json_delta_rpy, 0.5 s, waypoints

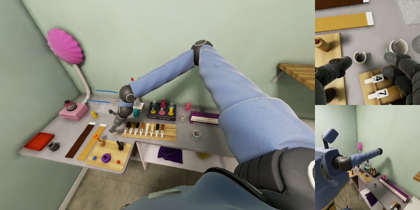R 654 104 116, 36 38 -86, 74 -67 1, 59, tips 0 -41 177, 15 40 178, -15 40 178. Head -19 44. Camera 135 -31 757, 68 -23 -70, -33 -95 0

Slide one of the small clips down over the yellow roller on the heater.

{"arm": {"position": {"x": -0.1, "y": 30.4, "z": -30.7}, "rotation": {"roll": 0.7, "pitch": -0.2, "yaw": 2.4}, "grip": 0.39, "thumb": {"thumb_x": 0.0, "thumb_y": 0.1, "thumb_z": 0.1}, "index": {"index_x": 0.0, "index_y": -0.2, "index_z": -0.1}, "middle": {"middle_x": 0.0, "middle_y": 0.6, "middle_z": -0.1}}}
